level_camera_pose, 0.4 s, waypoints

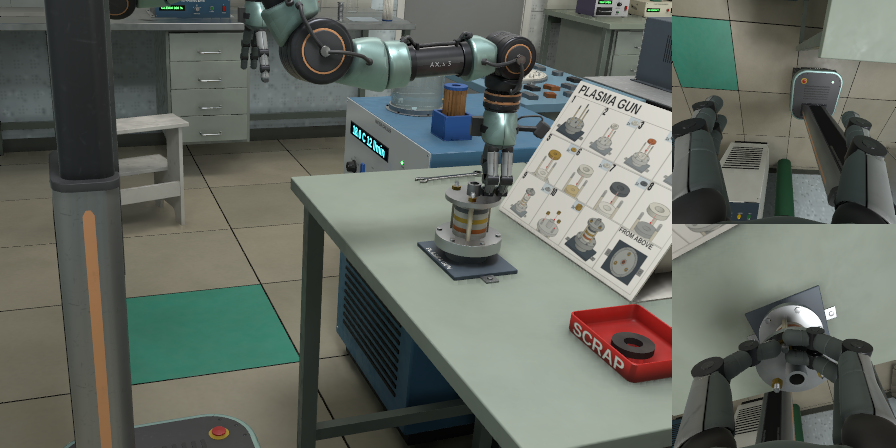R 283 434 1254, 0 100 0, 2 0 -100, 2, tips 0 -12 129, 12 7 130, -12 8 130. L -162 329 1729, 0 100 0, 33 0 -94, 126, tips 0 75 145, 12 -74 147, -12 -74 147. Base. Camera 554, 2 37 93, 100 -4 0
R571608564500600500502500400002t500500500i500500500m500500500 L460582682500600500533500406126t500500500i500500500m500500500 B500500500

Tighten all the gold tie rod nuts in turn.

R571609564500600500501500400012t500494500i500507500m500506500
